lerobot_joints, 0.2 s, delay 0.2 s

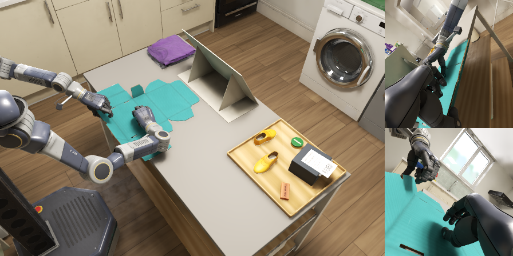R joints 27 39 -52 39 118 -78 -110, 521 -39 22, 7 71 -70, 6 70 71, 12, tips 14 35 123, 21 62 126, 4 62 126, -12 62 122, -28 64 109. L joints 73 43 -119 108 37 -29 -10, 405 33 38, 28 -20 -94, -48 81 -32, 31, tips 18 -15 107, 16 -77 108, 6 -44 74, -10 -40 66, -22 -39 59. Torso joints 600. Base. Camera 142 -994 1111, 38 53 -76, 81 -59 0
{"right_j1.pos": 26.7, "right_j2.pos": 38.7, "right_j3.pos": -51.5, "right_j4.pos": 39.0, "right_j5.pos": 118.4, "right_j6.pos": -77.6, "right_j7.pos": -110.5, "right_grip.pos": 12, "right_thumb_x.pos": 14.4, "right_thumb_y.pos": 34.8, "right_thumb_z.pos": 123.1, "right_index_x.pos": 21.1, "right_index_y.pos": 61.6, "right_index_z.pos": 125.7, "right_middle_x.pos": 4.2, "right_middle_y.pos": 61.5, "right_middle_z.pos": 125.5, "right_ring_x.pos": -12.3, "right_ring_y.pos": 61.9, "right_ring_z.pos": 121.5, "right_little_x.pos": -28.0, "right_little_y.pos": 64.4, "right_little_z.pos": 109.3, "left_j1.pos": 72.8, "left_j2.pos": 42.7, "left_j3.pos": -119.4, "left_j4.pos": 108.5, "left_j5.pos": 37.0, "left_j6.pos": -29.0, "left_j7.pos": -10.0, "left_grip.pos": 32, "left_thumb_x.pos": 17.8, "left_thumb_y.pos": -14.7, "left_thumb_z.pos": 107.5, "left_index_x.pos": 16.1, "left_index_y.pos": -77.4, "left_index_z.pos": 107.9, "left_middle_x.pos": 6.2, "left_middle_y.pos": -43.6, "left_middle_z.pos": 74.3, "left_ring_x.pos": -9.9, "left_ring_y.pos": -40.2, "left_ring_z.pos": 65.8, "left_little_x.pos": -21.7, "left_little_y.pos": -39.0, "left_little_z.pos": 59.5, "t1.pos": 600.3, "forward.pos": 0.0, "left.pos": 0.0, "turn_left.pos": 0.0}

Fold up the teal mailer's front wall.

{"right_j1.pos": 25.9, "right_j2.pos": 38.8, "right_j3.pos": -51.5, "right_j4.pos": 37.1, "right_j5.pos": 118.3, "right_j6.pos": -77.5, "right_j7.pos": -111.4, "right_grip.pos": 47, "right_thumb_x.pos": 12.9, "right_thumb_y.pos": 1.7, "right_thumb_z.pos": 125.1, "right_index_x.pos": 21.1, "right_index_y.pos": 61.5, "right_index_z.pos": 125.8, "right_middle_x.pos": 4.2, "right_middle_y.pos": 61.3, "right_middle_z.pos": 125.7, "right_ring_x.pos": -12.3, "right_ring_y.pos": 62.6, "right_ring_z.pos": 121.5, "right_little_x.pos": -27.9, "right_little_y.pos": 65.1, "right_little_z.pos": 109.3, "left_j1.pos": 49.4, "left_j2.pos": 50.7, "left_j3.pos": -99.2, "left_j4.pos": 98.4, "left_j5.pos": 53.8, "left_j6.pos": -45.4, "left_j7.pos": -7.6, "left_grip.pos": 30, "left_thumb_x.pos": 14.0, "left_thumb_y.pos": -16.7, "left_thumb_z.pos": 106.6, "left_index_x.pos": 16.1, "left_index_y.pos": -77.6, "left_index_z.pos": 108.0, "left_middle_x.pos": 6.2, "left_middle_y.pos": -43.6, "left_middle_z.pos": 73.9, "left_ring_x.pos": -10.0, "left_ring_y.pos": -40.2, "left_ring_z.pos": 65.6, "left_little_x.pos": -21.4, "left_little_y.pos": -39.1, "left_little_z.pos": 59.5, "t1.pos": 599.7, "forward.pos": 0.0, "left.pos": -0.1, "turn_left.pos": 0.0}
